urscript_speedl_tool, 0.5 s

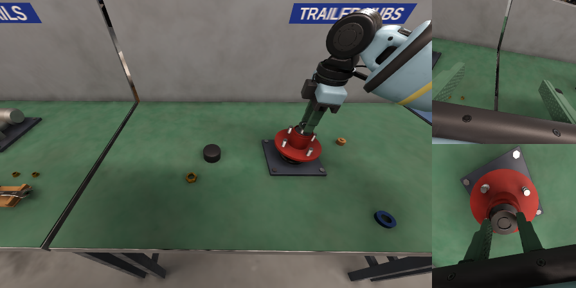R 252 283 361, 0 100 1, -24 1 -97, 36. L -441 40 132, 11 38 92, 99 -2 -11, 110. Base. Camera 429, 0 71 70, 100 0 0

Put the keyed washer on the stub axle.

speedl(in_tool([0.000, 0.000, 0.012, 0.00, 0.00, 0.00]), a=5) # right
rq_move(255) # right
speedl(in_tool([0.000, 0.000, 0.000, 0.00, 0.00, 0.00]), a=5) # left
rq_move(0) # left
set_base([0.000, 0.000, 0.000])
